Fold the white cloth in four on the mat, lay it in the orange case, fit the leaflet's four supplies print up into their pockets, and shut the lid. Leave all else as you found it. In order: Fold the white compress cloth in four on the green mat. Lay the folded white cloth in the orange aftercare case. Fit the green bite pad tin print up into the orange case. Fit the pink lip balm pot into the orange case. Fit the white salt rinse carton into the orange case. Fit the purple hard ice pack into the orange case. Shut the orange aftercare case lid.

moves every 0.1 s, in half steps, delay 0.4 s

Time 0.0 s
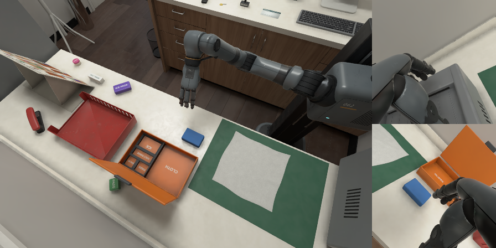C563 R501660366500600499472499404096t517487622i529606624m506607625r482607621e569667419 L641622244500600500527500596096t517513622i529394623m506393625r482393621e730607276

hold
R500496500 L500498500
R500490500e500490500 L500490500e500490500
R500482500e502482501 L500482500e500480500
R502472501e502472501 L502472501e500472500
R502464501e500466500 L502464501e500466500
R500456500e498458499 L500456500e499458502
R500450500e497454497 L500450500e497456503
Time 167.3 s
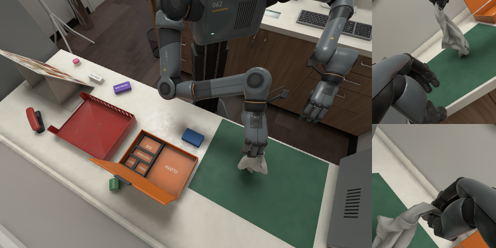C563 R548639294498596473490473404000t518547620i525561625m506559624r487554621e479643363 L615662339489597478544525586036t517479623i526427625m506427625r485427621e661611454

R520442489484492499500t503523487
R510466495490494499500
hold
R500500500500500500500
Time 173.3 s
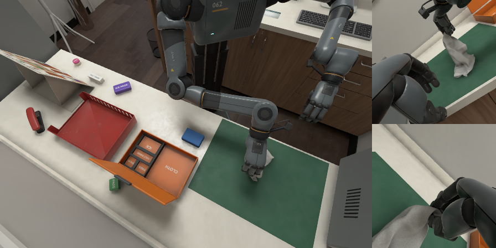C563 R552670284495598483473482405000t518547619i525561625m506559624r487554621e487645365 L615662339489597478544525586036t517479623i526427625m506427625r485427621e661611454

hold
hold
hold
R477502508
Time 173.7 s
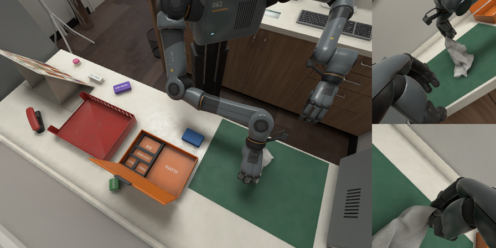C563 R549675280496599487472486405000t518547619i525561625m506559624r487554621e487644364 L615662339489597478544525586036t517479623i526427625m506427625r485427621e661611454

R454506516
R440508520
R436506521
R436506521
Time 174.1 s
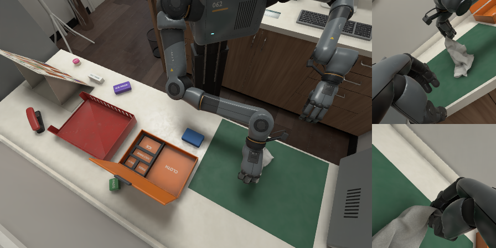C563 R549675280496599486472486405000t518547619i525561625m506559624r487554621e487644364 L615662339489597478544525586036t517479623i526427625m506427625r485427621e661611454

R437508521
R437508521
R438508519e443504529
R441506518e448500527
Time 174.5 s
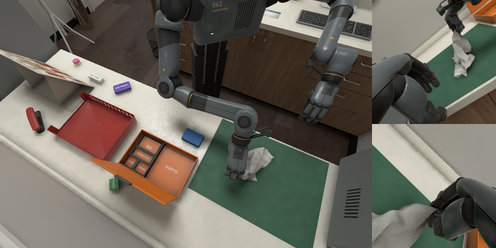C563 R536677285496599486472485405000t518547619i525561625m506559624r487554621e476648369 L615662339489597478544525586036t517479623i526427625m506427625r485427621e661611454

R449506518e457502527
R469504512500502500500e474502517
R491502503
hold
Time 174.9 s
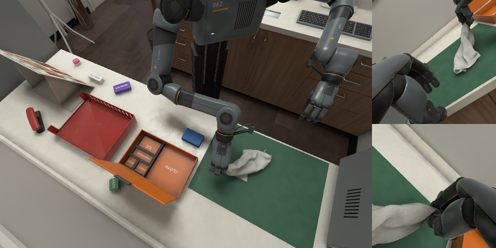C563 R523678289496599486472485405000t518547619i525561625m506559624r487554621e465650376 L615662339489597478544525586036t517479623i526427625m506427625r485427621e661611454

hold
R500500500
hold
hold
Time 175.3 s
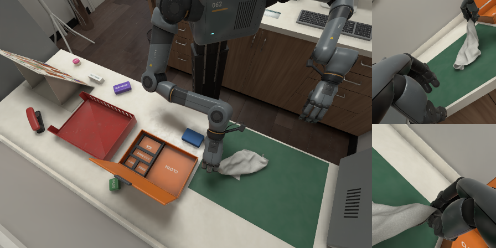C563 R517679291496599486472485405000t518547619i525561625m506559624r487554621e459650380 L615662339489597478544525586036t517479623i526427625m506427625r485427621e661611454

R510482503496496501500 L493500481t500501500i500499500m500499500r500499500
R521462506491492502500 L485500460t500503500i500498500m500497500r500497500
R529446508487488502500 L479500444500502500500
R533438510485486502500 L475500436500504500500i500498500
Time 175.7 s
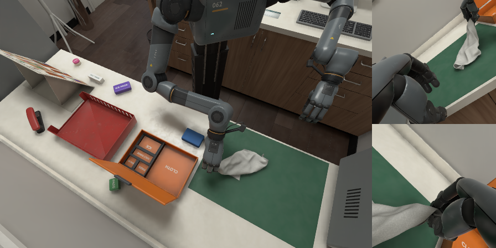C563 R518679291496599486472485405000t518547619i525561625m506559624r487554621e459650380 L615662339489597478544525586036t517479623i526427625m506427625r485427621e661611454

R535434510484486504500 L472500433500504500500t500502500i500498500m500498500r500498500
R536436511484486504500 L471500435t500502500i500497500m500498500
R538438511483488501500e503488482 L473500436498504499500t500502500r500498500
R536438511483488501500 L476502434498506499500t500502500
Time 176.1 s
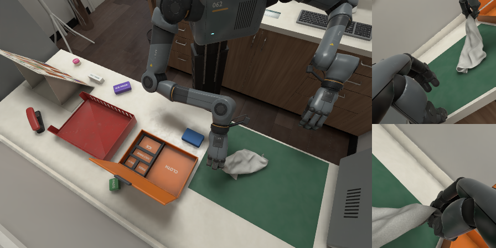C563 R523670292496597478479478405000t518547619i525561625m506559624r487554621e459650379 L612662330488597478545525586041t517482623i526425625m506424625r485424621e660617447

R537442509485486502500 L474502434500506500500
R538446507485486502500 L473504436500506500500
R538448507485488500500 L475504436498506499500
R538450507485488500500 L476504439498506499500
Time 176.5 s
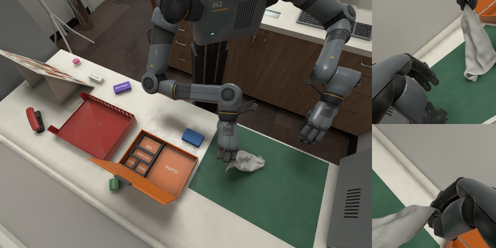C563 R531656294496594466488466407000t518547619i525561625m506559624r487554621e460648376 L606662316488597479547525585045t517484623i526422625m506422625r485422621e657624431

R536456506487490500500 L480502448498506499500
R528464504489492501500 L483502458500506500500
R516478503 L491500474
R504494501498498499500e497494495
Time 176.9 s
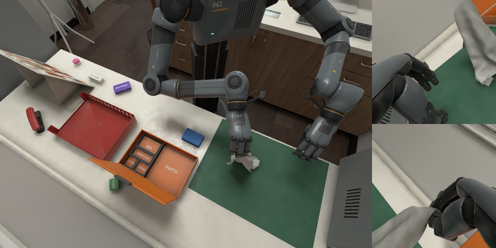C563 R539644295499589455498455411000t518547619i525561625m506559624r487554621e462646372 L601664302487597480551524582046t516485623i526422625m506422625r485422621e652627416

R499500502 L499500502
hold
hold
hold
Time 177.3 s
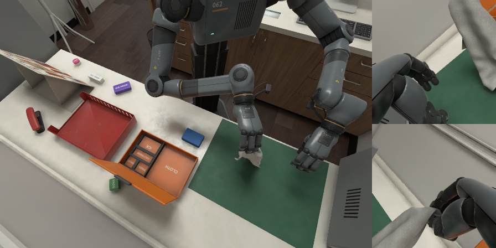C563 R544638295501587450502450413000t518547619i525561625m506559624r487554621e465644369 L598664294486597480554524581046t516485623i526422625m506422625r485422621e647627406

hold
hold
hold
R501494502500486500500
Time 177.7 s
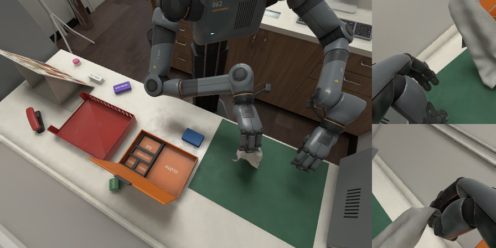C563 R544638296501586450502450414000t518547619i525561625m506559624r487554621e464644368 L598664294486597480554524581046t516485623i526422625m506422625r485422621e647627407

R503490503500472500500
R503488505502468501500
R503488505502468501500
R503488505502468501500
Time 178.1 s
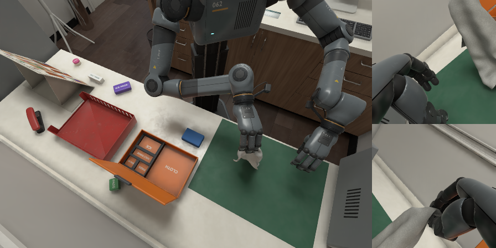C563 R544638295502587450503450414000t518547619i525561625m506559624r487554621e464644368 L598664294486597480554524581046t516485623i526422625m506422625r485422621e647627407

R505488506502468501500
R505488504502466501500e460474501
R505488504500466500500e459470498
R503488503501468498500
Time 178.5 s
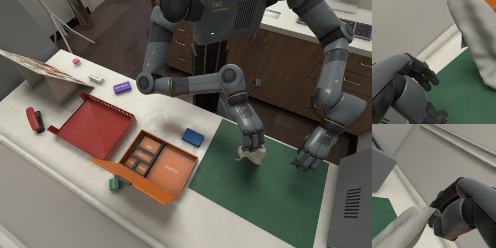C563 R545635296513587453524451416000t518547619i525561625m506559624r487554621e457642370 L598664294486597480554524581046t516485623i526422625m506422625r485422621e647627407

R503488503502470499500
R501492502502482501500
R499496502500494500500
R502500501
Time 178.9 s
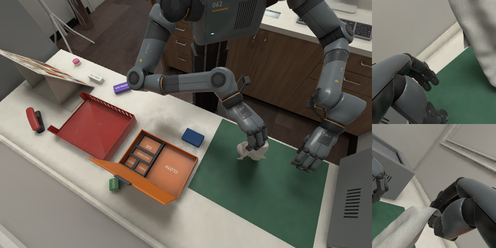C563 R547633297523588458544452424000t518547619i525561625m506558624r487554621e449636370 L598664294486597480554524581046t516485623i526422625m506422625r485422621e647627407

hold
hold
hold
hold
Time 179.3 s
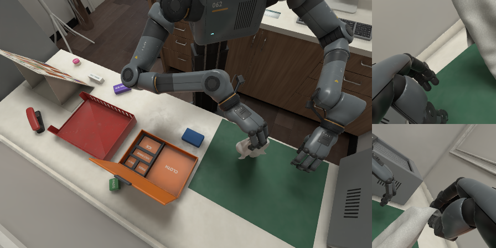C563 R547631298528588462552453429000t518547619i525561625m506558624r487554621e444632369 L598664294486597480554524581046t516485623i526422625m506422625r485422621e647627407

L498498499498502499500
L486496492497514503500
L472492481496526507500
L463488477493532508500
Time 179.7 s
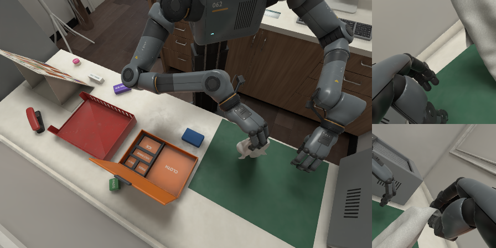C563 R547631298528588462552453429000t518547619i525561625m506558624r487554621e445632369 L598664294486597480554524581046t516485623i526422625m506422625r485422621e647627407

L461488476493534508500
L461486476493536508500
L463486477493536508500
R499500502 L464486475493534508500
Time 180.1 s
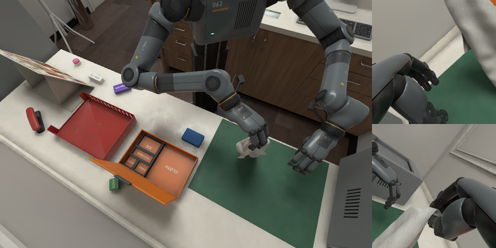C563 R548631298528588462552453429000t518547619i525561625m506558624r487554621e445632369 L594663292481596480563528572046t516485623i526422625m506422625r485422621e646626403

L464488475493534508500
L463488477492534506500
L464488479494532507500
L479492487496518505500
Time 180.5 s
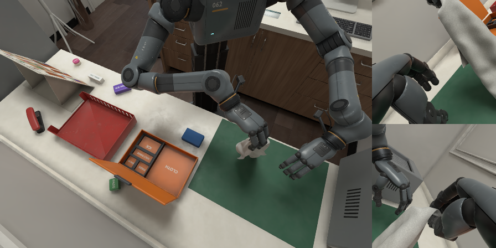C563 R547631298528588462552453429000t518547619i525561625m506558624r487554621e445632369 L585660287469593482578536552046t516485623i526422625m506422625r485422621e639625393

L493498496498506501500
hold
hold
hold
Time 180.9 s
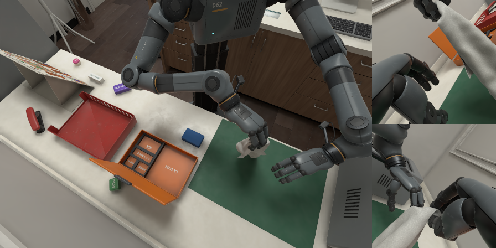C563 R547632298528588462552453429000t518547619i525561625m506558624r487554621e445633370 L577658282460590486585543531046t516485623i526422625m506422625r485422621e627621381

hold
hold
hold
hold
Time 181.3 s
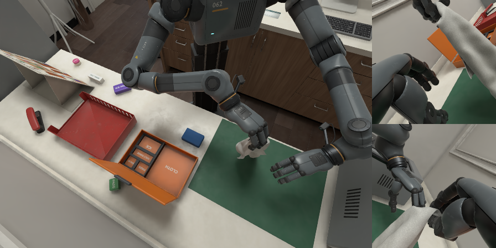C563 R547631298528588462552453429000t518547619i525561625m506558624r487554621e445633370 L577658282460590485585543529046t516485623i526422625m506422625r485422621e625621380

hold
hold
hold
hold
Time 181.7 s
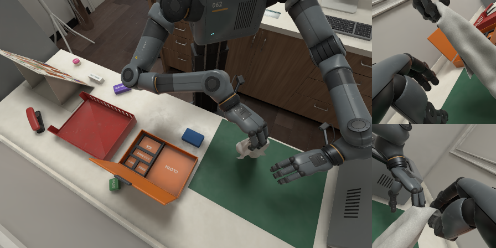C563 R547632298528588462552453429000t518547619i525561625m506558624r487554621e444633370 L577658282460590485585543530046t516485623i526422625m506422625r485422621e625621380

hold
hold
hold
hold
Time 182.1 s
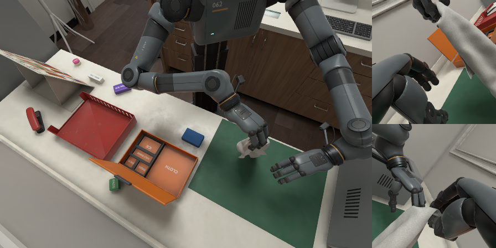C563 R547632298528588462552453429000t518547619i525561625m506558624r487554621e444633370 L577658282460590485585543530046t516485623i526422625m506422625r485422621e625621380

hold
hold
hold
hold
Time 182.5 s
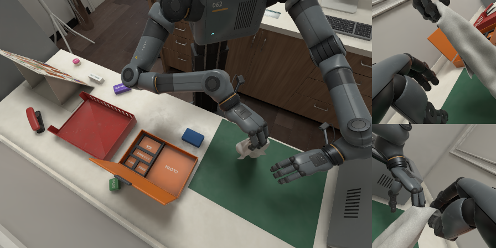C563 R547632298528588462552453429000t518547619i525561625m506558624r487554621e444633370 L577658282460590485585543530046t516485623i526422625m506422625r485422621e625621380

hold
hold
hold
hold
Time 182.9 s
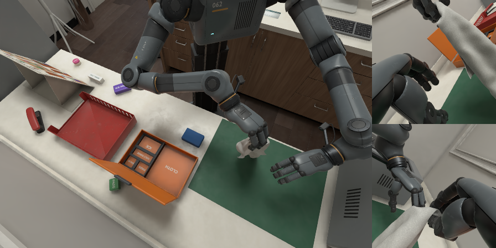C563 R547632298528588462552453429000t518547619i525561625m506558624r487554621e444633370 L577658282460590485585543530046t516485623i526422625m506422625r485422621e625621380

hold
L499498502502498501500t500499500i500501500
L498496506510492507500
L499496510519484512500i500501500m500501499r500501500
